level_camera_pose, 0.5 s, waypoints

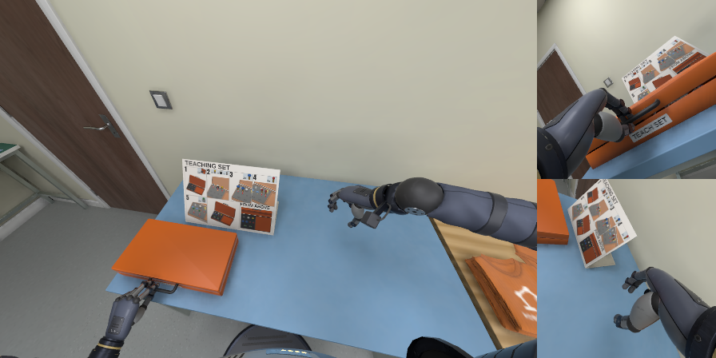R 224 468 300, 1 100 0, -52 0 85, 51, tips 15 13 124, 24 80 125, 6 80 125, -10 40 66, -22 39 59. L -387 689 154, 14 59 80, -10 81 -58, 3, tips 15 -37 125, 23 -55 126, 6 -56 125, -10 -43 56, -22 -42 51. Base. Head -3 46. Camera 752, 0 72 70, 100 0 0
R556617325501600500448500585051t500500500i500500500m500500500r500500500l500500500 L403672289514559580490581442003t500500500i500500500m500500500r500500500l500500500 B500500500 E500500

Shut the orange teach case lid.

R556617325501600500448500585052 L403674288514559579490581442000t501492497i500504498m500503498
